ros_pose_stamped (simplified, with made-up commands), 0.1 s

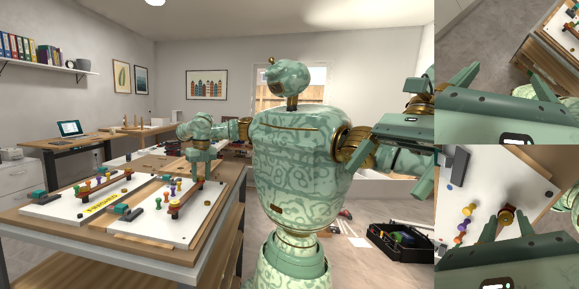R 398 -182 84, 0 0 -100, -99 14 0, 42. L 369 372 254, 54 -22 -81, -38 -92 -1, 110. Base. Camera 809 489 376, -57 -80 -20, -81 58 2
right_pose: {position: {x: 0.3985, y: -0.1820, z: 0.0845}, orientation: {x: -0.654, y: 0.756, z: -0.002, w: 0.001}}
right_gripper: {position: 0.0419}
left_pose: {position: {x: 0.3693, y: 0.3719, z: 0.2537}, orientation: {x: 0.933, y: -0.186, z: 0.303, w: 0.056}}
left_gripper: {position: 0.1100}
base: {forward: 0.0000, left: 0.0000, turn_left: 0.000}

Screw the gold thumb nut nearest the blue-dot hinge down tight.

right_pose: {position: {x: 0.3982, y: -0.1822, z: 0.0848}, orientation: {x: -0.653, y: 0.757, z: -0.002, w: 0.001}}
right_gripper: {position: 0.0019}
left_pose: {position: {x: 0.3695, y: 0.3722, z: 0.2536}, orientation: {x: 0.933, y: -0.186, z: 0.302, w: 0.056}}
